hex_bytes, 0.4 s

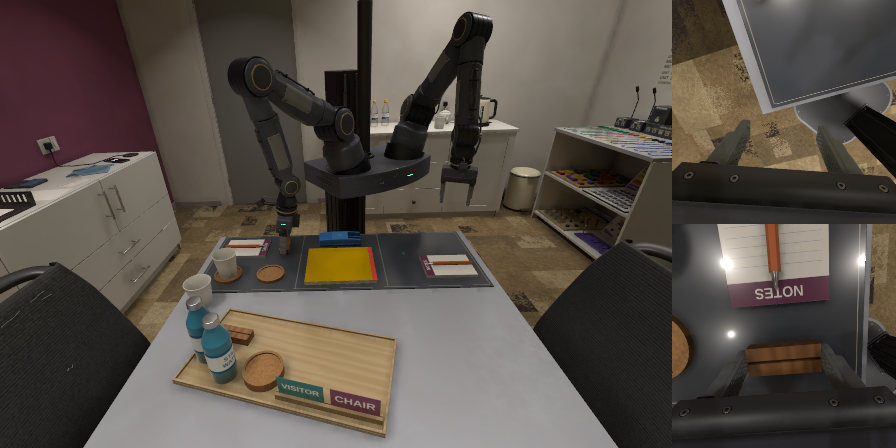R -193 557 933, -14 99 0, 0 0 100, 79. L 403 449 1018, -1 100 0, -93 -1 36, 76. Base. Camera 581, -1 46 89, 100 3 0

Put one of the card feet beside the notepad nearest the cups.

7FD7FF80D80080080026D8008008008008008004F3800800800
